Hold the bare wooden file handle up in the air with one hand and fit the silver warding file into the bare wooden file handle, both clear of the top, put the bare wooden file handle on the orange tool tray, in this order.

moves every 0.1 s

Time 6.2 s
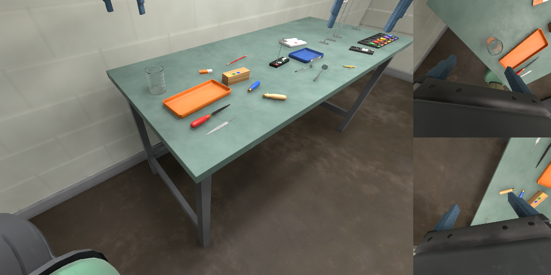C545 R590532376500600500405500530110e665495275 L434535433500600500595500470110e353500337

R501499498500500500497 L501498498500500500496
R499502501500503501500 L506501494500501500500
R497506504499507501492 L514506487500503500489
R494512508499511502500 L524512480500505500500
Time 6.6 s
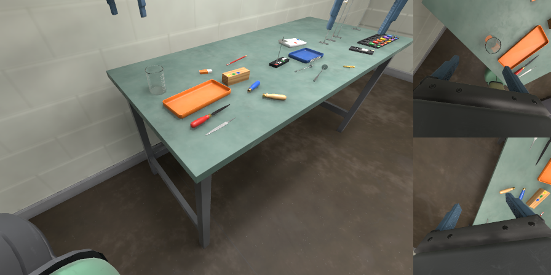C545 R589534378499600499407500537101e664495276 L438537430500600500594500467099e353500338

R492517512498515503493 L531515474500506500492e506500506
R491520515498518504500 L536518470500506500500e508498507
R490521516498521504493 L538518468500507500493e509498508
R489523516498522504500 L539520466500508500500e511500511
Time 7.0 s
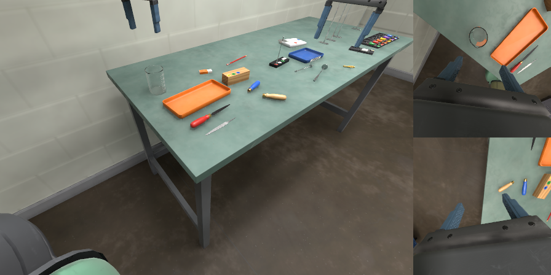C545 R584543385493600497421497561087e662497282 L453545418500600500591500458084e354500338

R488524517498522504493 L539520466500508500492e512500512
R489523517498522504500 L538520468500507500500e514498513
R488523517498522505493 L539520467500507499492e517497514
R489523518498522505500 L538519467499507499500e518497515
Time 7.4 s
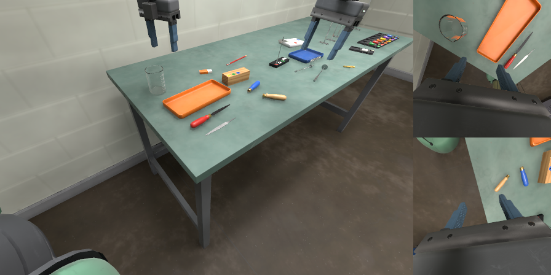C545 R580553391487599496441495581073e659500288 L467554406500600501586501449068e358499342

R489524518498522504494 L539520466499508500493e521497517
R488523518498522504500 L539520467500508500500e524496518
R489524518498522504495 L538520468500507500492e525496518
R489524518498522504500 L539520467500507499500e528496519
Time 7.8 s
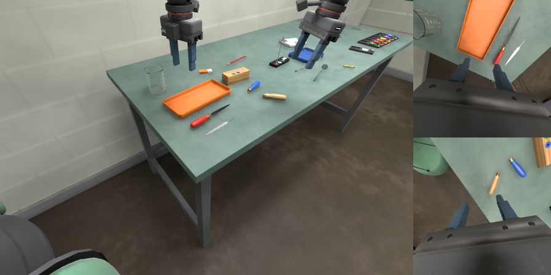C545 R574564401479598498474496597062e655503294 L485564391499600500579501439053e365497347

R488525518498522505493 L540520466500508499494e529496520
R489527517498522505500 L539520467500508500500e533495521
R490529516498522504492 L539521467500508500493e536497522
R492531514499519503500 L536524469499507500500e536500522
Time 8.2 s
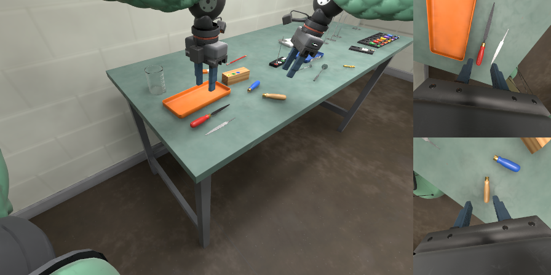C545 R569577408473596502506499600047e652507300 L501573377499600501572501430040e377494354

R494533511500516503500 L534528471499507499493e536502522
R497531506500512503500 L526534478500507499500
R498527501500508502497 L516539486500505499500
R500521499501505501500e498512507 L506535493500503500500
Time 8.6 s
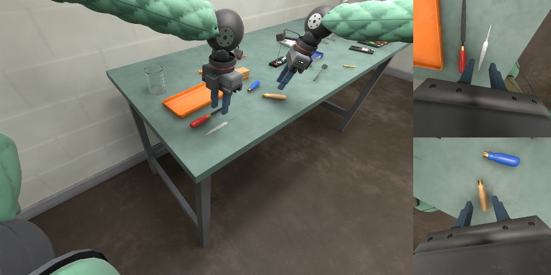C545 R568590411471595506522500598044e652513303 L510589369500600500566500425033e389496361

R500514499501503500500 L501526497500502500500
R499507499501502500500 L500515499
hold
hold
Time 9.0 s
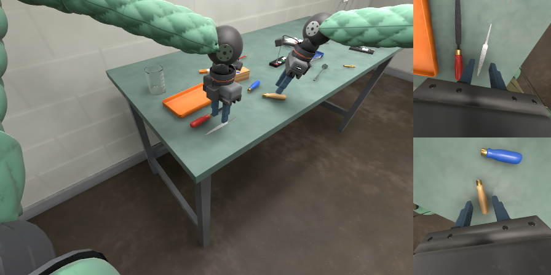C545 R568593411471595508525500597044e652513303 L510595369500600500565500424033e391499364

hold
R501499499
L500498499
R501498498 L500497498
hold
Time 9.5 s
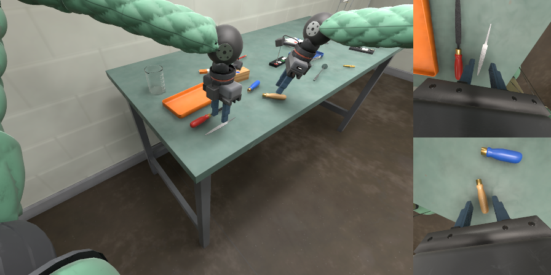C545 R568593411471595508524500597044e652513303 L510594369500600500565500424033e390499364

hold
hold
R500507500500500500495 L500510500500501500493e507505506
R499516500499500501491 L501520500500501500489
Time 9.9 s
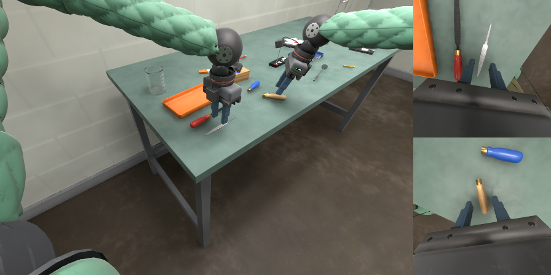C545 R568595411471595508524500597043e652514303 L510597369500600500564500423033e391500364

R499520500 L501522500
R500518499500500500500 L500518500
R500511498 L500510499
R499505498 L500504498
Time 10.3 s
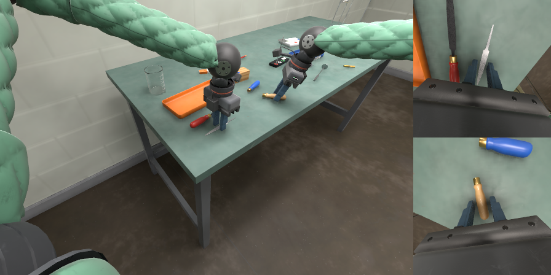C545 R568603411471595507524500597035e652518304 L510604369500600500564500423022e393503366

L500501498
R500499499
hold
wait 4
R499497499
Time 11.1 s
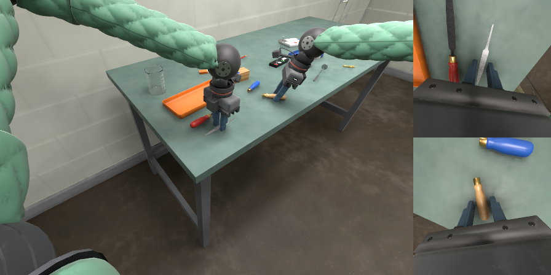C545 R568603411471595507524500597035e652519305 L510604369500600500564500423022e393504367

hold
hold
hold
R500499499500500500465 L500500499500500500478
hold
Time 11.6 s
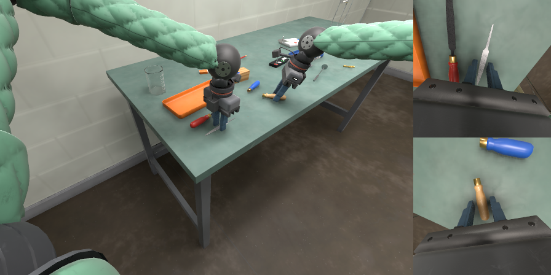C545 R567603411471595507524500597035e652518305 L510604369500600500564500423022e392504367

hold
hold
hold
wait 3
R500488498 L500488498
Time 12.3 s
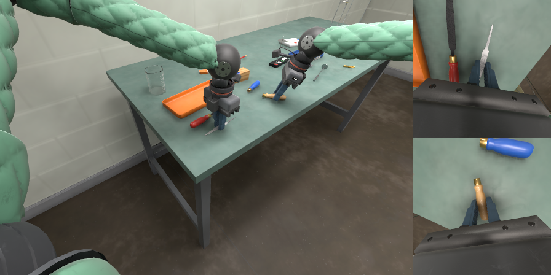C545 R567603411471595507524500597021e652518305 L510604369500600500564500423011e392504367

R500477497e497494501 L501474500500501500500e500491496
R498466492500498500500e498489498 L504462508501508500500e501488495
R494462484500494500500e499488496 L508459517500517500500e504492498
R489466473500489500500e503492493 L512466526500525500500e509500504
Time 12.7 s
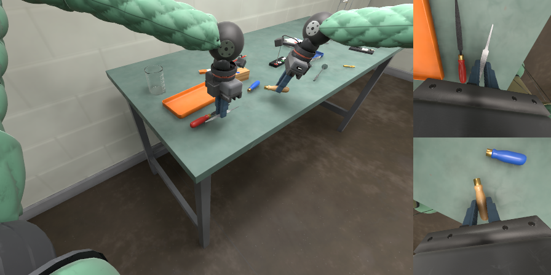C545 R566591408470595506521500598021e653512302 L512591373500600500554500416011e391499364

R485475463500486500500e506495492 L514474532500530500500e514505508
R484482462499486500500e505498493 L514480532500529500500e516507510
R484484465499487501500e503499496 L514483529500527500500e517507510
R484488477500490501500 L514488518501520500500
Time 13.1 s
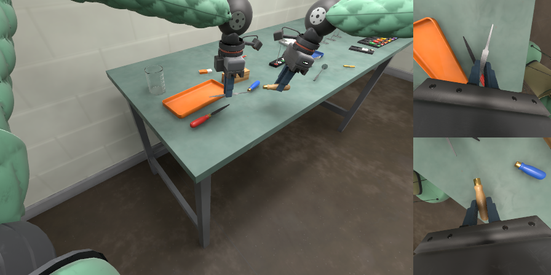C545 R560582394470595500501500600021e656508296 L518582386500600499516499401011e396500366

R486493487500494500500 L514492510501513500500
R491498494 L511496504501506500500
L506498501
hold
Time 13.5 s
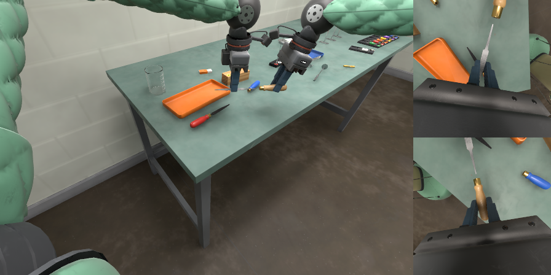C545 R556581390470595498496500600021e655508297 L522580389500600500504500400011e400500368

hold
L500499498
R500498499
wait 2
L502497500500501500500
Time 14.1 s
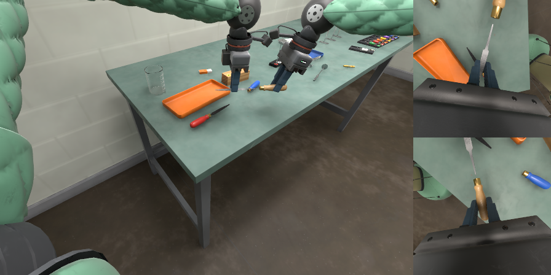C545 R556581390470595499496500600021e655508297 L522580389500600500504500400011e400500368

L504496500
L505497499500501501500
L504499499
L504499499
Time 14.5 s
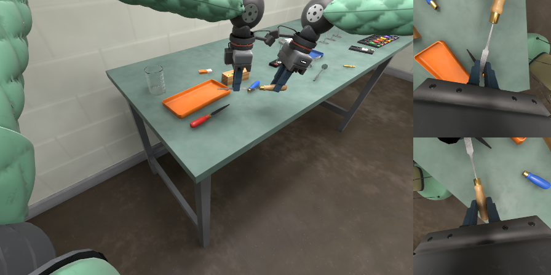C545 R556581390470595499496500600021e655508297 L524580389499600500503500400011e402500368

L503498499
hold
hold
hold
L504499499500500499500
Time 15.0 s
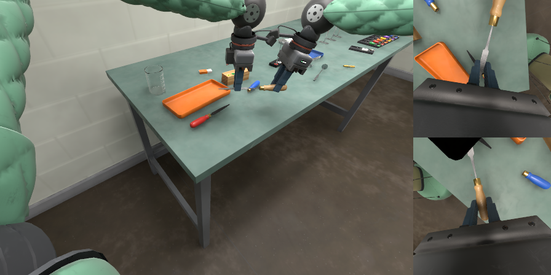C545 R556581390470595499496500600021e655508297 L525580389499600500503500400011e403499369

L507499499
L509499499
L508498499
L507498499
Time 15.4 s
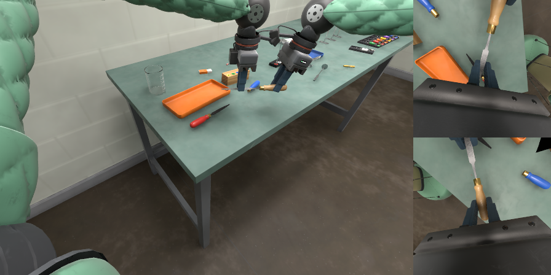C545 R556581390470595499496500600021e655508297 L528580389500600500503500400011e405500370

L504498499
L502499499
hold
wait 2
L500498499500500500510
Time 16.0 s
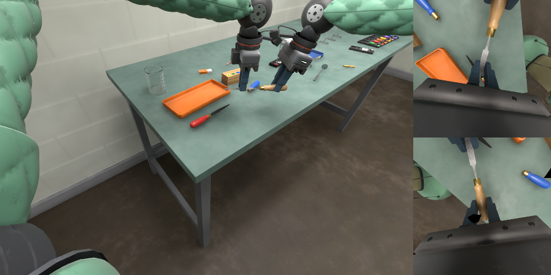C545 R556581390470595499496500600021e655508297 L529580389500600500503500400011e407500370

L500498499500500500507
hold
hold
L497501499501500496500e495506501
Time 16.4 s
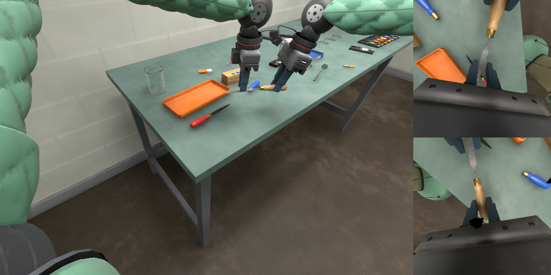C545 R556581390470595499496500600021e655508297 L529580389500600500503500400018e407500370

L491504499501500490500e477513498
L484507499501500484500
L480509499501500479500
R498498499 L480508499500501479500
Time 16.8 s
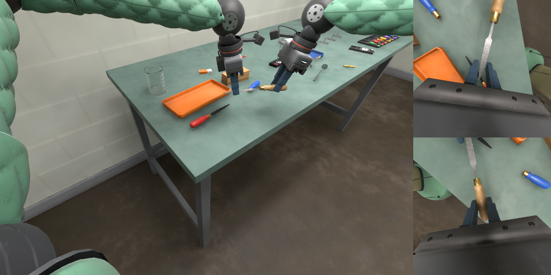C545 R556581390470595499496500600021e655508297 L523583389524597501503501400018e390507367

R499499499 L484507499500501483500
L490504499500500489500
R502499499 L495503498500500495500
L498501498500500498482
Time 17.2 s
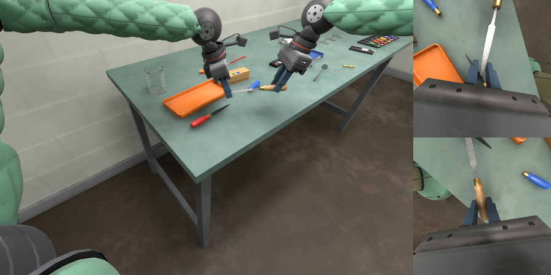C545 R556581390470595498496500600021e655508297 L519586389537593501502500400018e376517363

hold
L500499499
hold
hold
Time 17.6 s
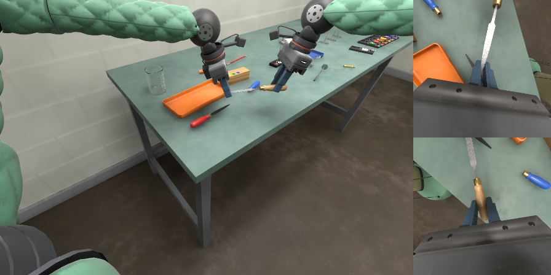C545 R556581391470595499496500600021e655508297 L519586389538593501502500400007e376518363

hold
L501498499
R500498499
hold
hold
